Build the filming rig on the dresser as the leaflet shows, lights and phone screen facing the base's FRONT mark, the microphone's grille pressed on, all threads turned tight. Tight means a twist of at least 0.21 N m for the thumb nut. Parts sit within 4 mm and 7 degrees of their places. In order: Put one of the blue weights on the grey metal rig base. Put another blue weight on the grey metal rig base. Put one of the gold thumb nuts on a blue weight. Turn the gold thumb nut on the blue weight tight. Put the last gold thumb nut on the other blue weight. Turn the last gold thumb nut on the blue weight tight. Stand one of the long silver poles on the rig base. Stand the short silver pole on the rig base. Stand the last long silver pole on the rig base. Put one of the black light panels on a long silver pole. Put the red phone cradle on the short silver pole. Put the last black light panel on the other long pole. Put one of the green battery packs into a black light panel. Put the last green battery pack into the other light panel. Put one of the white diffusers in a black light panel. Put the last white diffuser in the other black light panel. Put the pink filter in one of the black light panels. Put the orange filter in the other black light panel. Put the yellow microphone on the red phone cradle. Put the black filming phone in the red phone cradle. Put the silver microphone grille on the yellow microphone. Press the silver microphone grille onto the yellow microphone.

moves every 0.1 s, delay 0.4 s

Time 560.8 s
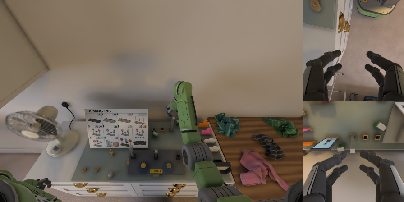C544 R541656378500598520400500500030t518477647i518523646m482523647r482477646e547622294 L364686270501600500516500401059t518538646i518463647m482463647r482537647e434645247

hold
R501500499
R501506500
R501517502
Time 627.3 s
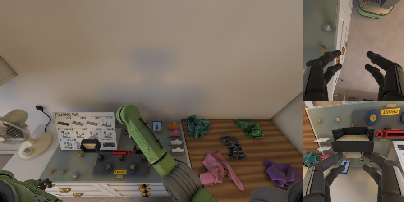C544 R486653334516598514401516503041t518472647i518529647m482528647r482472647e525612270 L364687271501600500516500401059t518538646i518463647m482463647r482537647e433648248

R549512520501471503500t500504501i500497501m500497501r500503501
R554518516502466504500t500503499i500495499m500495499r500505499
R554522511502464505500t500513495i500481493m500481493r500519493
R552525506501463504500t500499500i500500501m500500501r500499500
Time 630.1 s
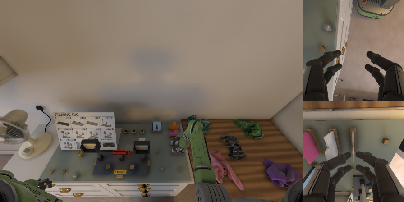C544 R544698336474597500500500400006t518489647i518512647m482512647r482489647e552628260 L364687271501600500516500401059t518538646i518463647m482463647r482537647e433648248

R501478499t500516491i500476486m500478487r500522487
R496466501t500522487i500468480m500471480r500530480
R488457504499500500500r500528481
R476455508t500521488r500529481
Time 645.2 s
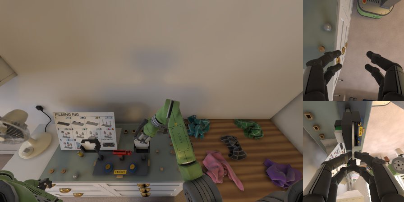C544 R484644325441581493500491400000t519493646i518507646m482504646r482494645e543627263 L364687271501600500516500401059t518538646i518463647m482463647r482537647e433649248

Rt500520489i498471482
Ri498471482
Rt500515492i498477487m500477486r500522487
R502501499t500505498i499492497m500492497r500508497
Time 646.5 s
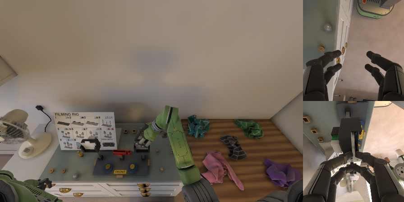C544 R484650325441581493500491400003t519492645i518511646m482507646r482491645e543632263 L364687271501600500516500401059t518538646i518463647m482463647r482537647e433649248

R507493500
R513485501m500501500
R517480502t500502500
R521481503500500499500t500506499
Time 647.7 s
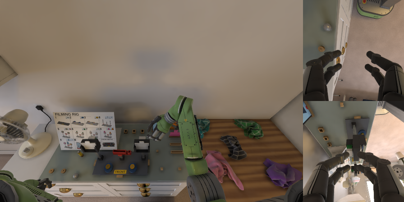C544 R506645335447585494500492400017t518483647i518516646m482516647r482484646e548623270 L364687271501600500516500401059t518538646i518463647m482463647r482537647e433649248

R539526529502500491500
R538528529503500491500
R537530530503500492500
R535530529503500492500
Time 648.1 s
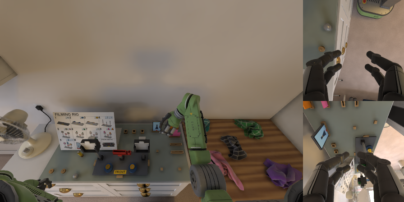C544 R524656348457590496499495400017t518484647i518516646m482516647r482484646e551622278 L364687271501600500516500401059t518538646i518463647m482463647r482537647e433649248

R530530525503500493500
R523529520503500495500
R511525512502500497500
R501519504
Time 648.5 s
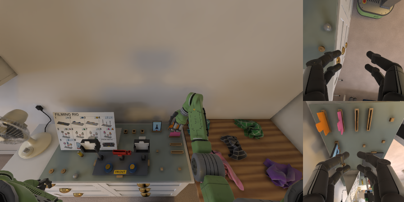C544 R540669361468595497500497400017t518484647i518516646m482516647r482484646e555622288 L364687271501600500516500401059t518538646i518463647m482463647r482537647e433649248

R497511500
hold
hold
hold
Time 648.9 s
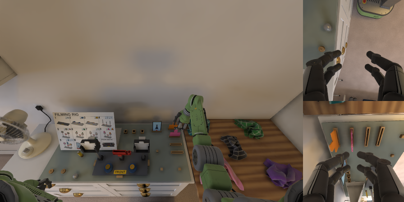C544 R548681368473596498500498400017t518484647i518516646m482516647r482484646e556623292 L364687270500600500516500401059t518538646i518463647m482463647r482537647e433649247

R498510500501500500500
R495521500
R493523500
R494519500t500503500i500499501m500497500r500502500
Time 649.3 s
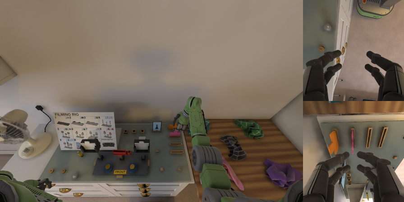C544 R548683368474596499500499400017t518484647i518516646m482516647r482484646e556623292 L364687271501600500516500401059t518538646i518463647m482463647r482537647e433649248

R497511499t500505500i500496501m500495500r500504500
Rt500505500m500495500r500505500
R501500498t500505500i500494500m500495500r500505500
Rt500505500i500494500m500495500r500505500
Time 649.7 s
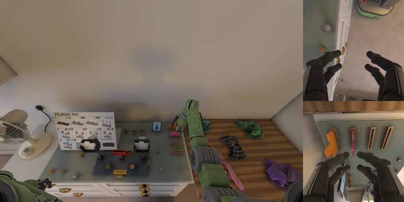C544 R545691369474597500500500400016t518484647i518516646m482516647r482484646e555626292 L364687271501600500516500401059t518538646i518463647m482463647r482537647e433649247

Rt500505500i500494500m500495500r500505500
R501498499t500505500i500494500m500495500r500505500
R502489499t500502499i500497498m500498499r500501499
R500478498t500509495i500485492m500487493r500512494
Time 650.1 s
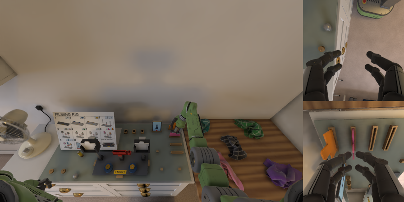C544 R544693369474597500500500400005t518490647i518511647m482510647r482489646e555626292 L364687270501600500516500401059t518538646i518463647m482463647r482537647e433649247

R491468495500500500500t500517490i500474485m500477486r500523487
R479464491499500500500t500522487i500468480m500471481r500529482
R466465488r500528482
R456468485499500500500
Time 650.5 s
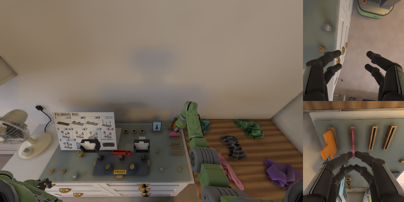C544 R545690368474597500500500400001t518492647i518509648m482506647r482493646e555625291 L364687270501600500516500401059t518538646i518463647m482463647r482537647e433649247

R451471483
R450472483499500500500
R450472483
R451472483499500500500
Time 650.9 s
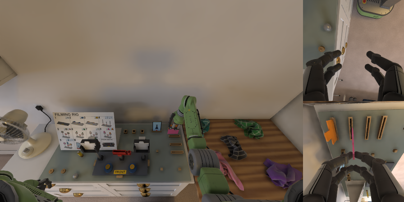C544 R533675365474597500499500400000t518494646i518508646m482505645r482495645e549624287 L364687270500600500516500401059t518538646i518463647m482463647r482537647e433649248

R452473482498500500500
R452472483
R452471483
R453471483499500500500
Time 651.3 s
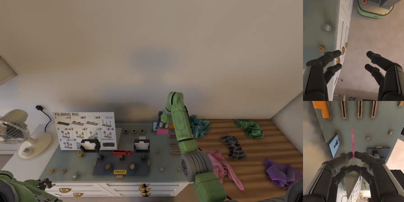C544 R511663358475597500499499400000t518494646i518508646m482505645r482495645e541622285 L364687271501600500516500401059t518538646i518463647m482463647r482537647e433649248

R453469483
R453469483
R454470483499500501500
R454469482
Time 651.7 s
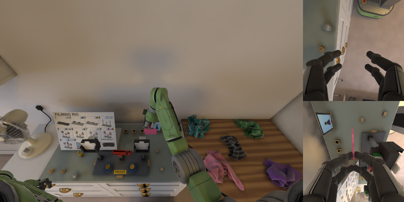C544 R490651351476597498499498400000t518494646i518508646m482505645r482495645e531616285 L364687271501600500516500401059t518538646i518463647m482463647r482537647e433649248

R453469482499500501500e474473502
R453470483e473470502
R453470483
R454470482499500501500
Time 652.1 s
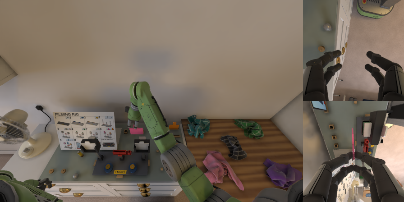C544 R469638344476597497499497400000t518494646i518508646m482505645r482495645e520608286 L364687271501600500516500401059t518538646i518463647m482463647r482537647e433649248

R453471482
R452473482
R451476481
R451482481500500501500
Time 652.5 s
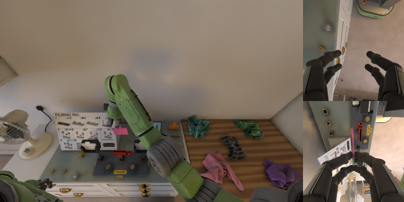C544 R447626337476597496499495400000t518494646i518508646m482505645r482495645e508597287 L364688271501600500516500401059t518538646i518463647m482463647r482537647e434649248

R454494482
R460508484500500501500
R472526489
R484539494
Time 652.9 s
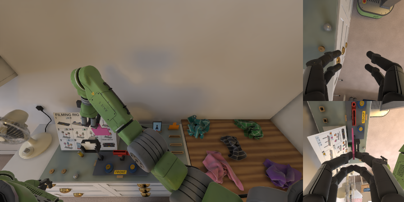C544 R423614328476597495499494400000t518494646i518508646m482505645r482495645e493585287 L364688271500600500516500401059t518538646i518463647m482463647r482537647e434649247

R494539497
R500530499
R502516499
R502505499
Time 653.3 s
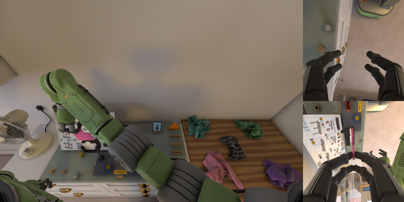C544 R410622323476597494499494400000t518494646i518508646m482505645r482495645e486586286 L365688271501600500516500401059t518538646i518463647m482463647r482537647e435649248

hold
hold
R503502501498502501500
R504506503496503501500
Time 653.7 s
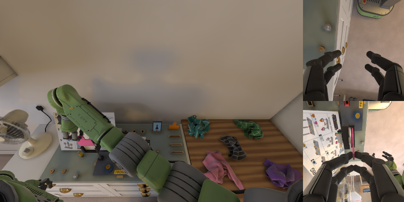C544 R408632323475597494499494400000t518494646i518508646m482505645r482495645e486591284 L364688271500600500516500401059t518538646i518463647m482463647r482537647e434649247

R503508502
R502509499
R502514497
R502518496
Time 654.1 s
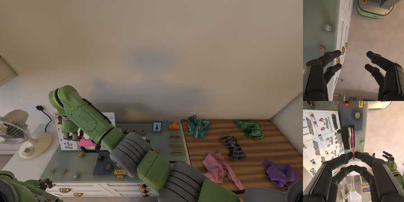C544 R409633324475596493497492400000t518494646i518508646m482505645r482495645e487592286 L364688271501600500516500401059t518538646i518463647m482463647r482537647e434649248

R501520496
R502520496
R502514494502500501500
R502507492505500501500
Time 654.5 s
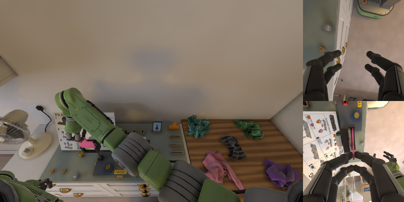C544 R409639324474596491496490401000t518494646i518508646m482505645r482495645e487595285 L364688271501600500516500401059t518538646i518463647m482463647r482537647e434649247

R503503490506500501500
R503502489506500501500
R502500492
hold
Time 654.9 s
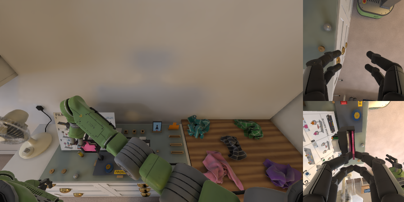C544 R409646322474596494496492400000t518494646i518508646m482505645r482495645e489601282 L364688271501600500516500401059t518538646i518463647m482463647r482537647e434649247

hold
hold
hold
hold
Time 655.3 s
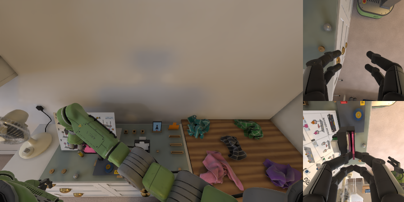C544 R409647319473596500497499400000t518494646i518508646m482505645r482495645e490605280 L364688271501600500516500401059t518538646i518463647m482463647r482537647e434649248

R502498498
hold
hold
hold
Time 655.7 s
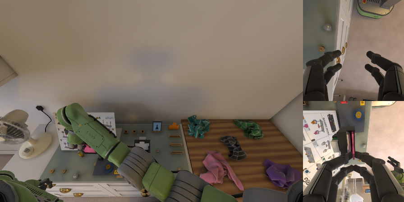C544 R409647319473596500497499400000t518494646i518508646m482505645r482495645e490605279 L364688271501600500516500401059t518538646i518463647m482463647r482537647e434649247

Rt500516492i500475487m500478488r500521488
R502499499t500506498i500491497m500492497r500508497
Rt500499500i500501500m500501500r500499500
Rt500499500r500499500
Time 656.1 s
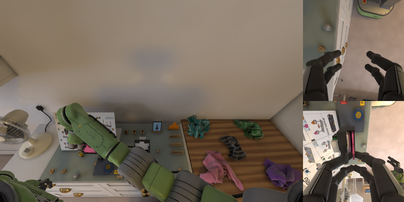C544 R409647319473596500497499400000t518494646i518508646m482505645r482495645e490605280 L364688271501600500516500401059t518538646i518463647m482463647r482537647e434649248

Rt500499499i500501499m500501499r500499499
Rt500498499i500502499m500502499r500498499
Rt500495500i500505500m500506500r500495500
Rt500493500i500506500m500507501r500493501
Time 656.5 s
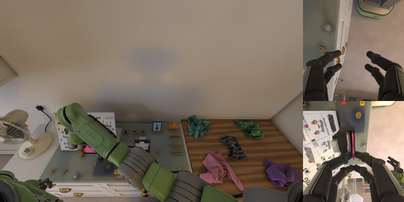C544 R409647319473596500497499400001t518492647i518509647m482506646r482493646e490605279 L364688271501600500516500401059t518538646i518463647m482463647r482537647e434649247

Rm500507501r500494501
Rr500496501
R502497499
R504488499
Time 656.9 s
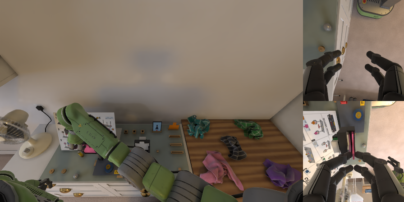C544 R409647319473596500497499400011t518487646i518514647m482511646r482489646e490605279 L364688271501600500516500401059t518538646i518463647m482463647r482537647e434649248

R507479500r500499500
R510476502
R515479504500500499500
R528487510500500498500
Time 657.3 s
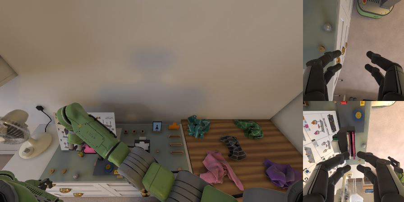C544 R410646319473596500497499400016t518484646i518516647m482515646r482485646e490605280 L364688271501600500516500401059t518538646i518463647m482463647r482537647e434649248

R542496518500500498500
R550504523500500498500
R554509525500499497500
R554513525500499496500
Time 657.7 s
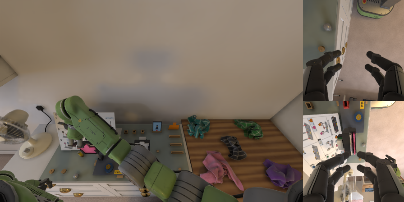C544 R415637321473596500497499400016t518484646i518516647m482516646r482484646e493604281 L364688271501600500516500401059t518538646i518463647m482463647r482537647e434649248

R553514525500500496500
R553515525500500496500
R553516525500499496500
R553517525500499496500
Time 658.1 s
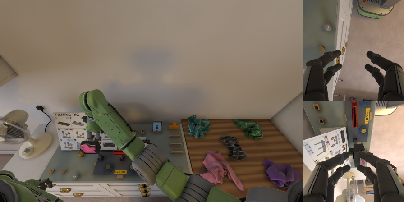C544 R436639332476597500497499400016t518484646i518516647m482516646r482484646e505610284 L364688271501600500516500401059t518538646i518463647m482463647r482537647e434649247

R553517526500500496500
R553516525500500496500
R553516525500499496500
R552517525500499496500
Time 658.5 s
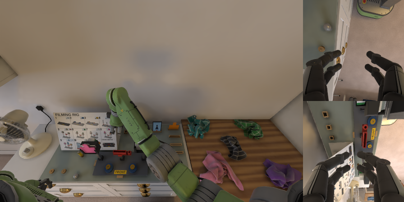C544 R459646343481598500498499400016t518484646i518516647m482516646r482484646e517614287 L364688271501600500516500401059t518538646i518463647m482463647r482537647e434649248

R551517524501500496500
R551517524501500496500
R551517524500500496500
R552518525500500496500
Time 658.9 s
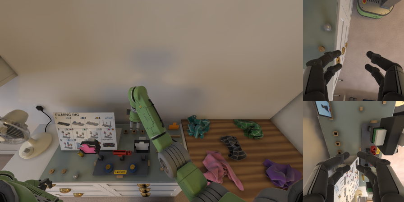C544 R485655356487599499499499400016t518484646i518516647m482516646r482484646e526616290 L364688271501600500516500401059t518538646i518463647m482463647r482537647e433649247

R551518525501500496500
R551518525501499497500
R551519525501499497500
R551520524501500497500
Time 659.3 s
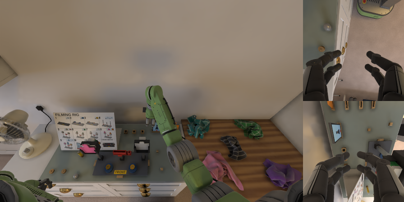C544 R504662366492600499499499400016t518484646i518516647m482516646r482484646e534617295 L364688271501600500516500401059t518538646i518463647m482463647r482537647e433649247

R549521523501500497500
R544521521501500497500
R535521517
R521521510502500499500
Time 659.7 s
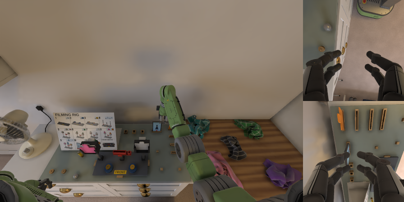C544 R527671377496600499500499400016t518484646i518516647m482516646r482484646e542615302 L364688270501600500516500401059t518538646i518463647m482463647r482537647e433649247

R508518503
R501510499501500499500
hold
R500499499
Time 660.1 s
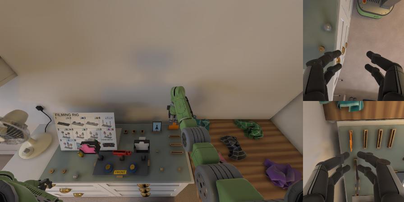C544 R544681385499600499500499400016t518484646i518516647m482516646r482484646e548612309 L364688270501600500516500401059t518538646i518463647m482463647r482537647e433649247

hold
R501501499
R500510499
R499520499501500500500
